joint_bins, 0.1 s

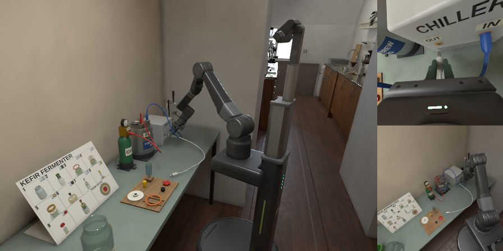R joints 16 57 78 54 40 -68, 640 -87 873, 41 42 -81, 26 -90 -34, 16. Torso joints 525. Base. Camera -429 1208 1593, 54 -76 -36, -82 -58 1

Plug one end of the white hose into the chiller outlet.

127 129 126 127 128 130 0 128 128 128 128
